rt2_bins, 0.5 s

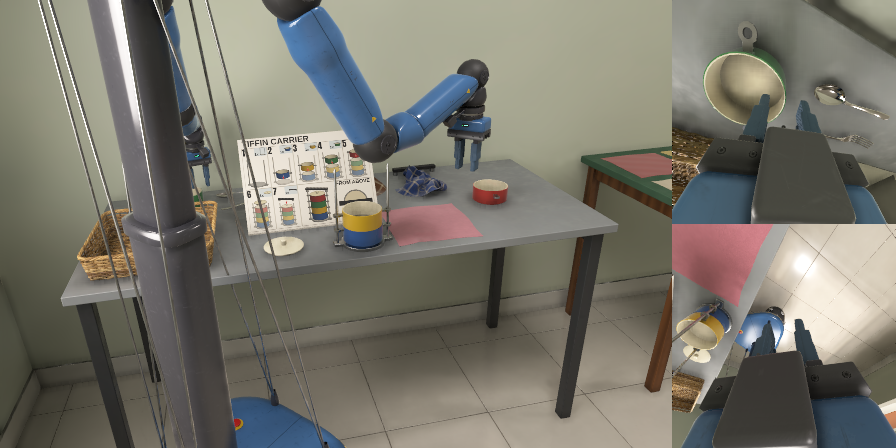R 548 -355 267, 0 0 -100, 3 -100 0, 30. L 420 588 74, 0 0 -100, 88 -48 0, 40. Base. Camera -688 -907 715, 71 57 -42, 61 -79 -4

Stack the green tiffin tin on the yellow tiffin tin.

0 128 128 128 128 128 128 173 128 128 101 128 128 128 145 128 128 128
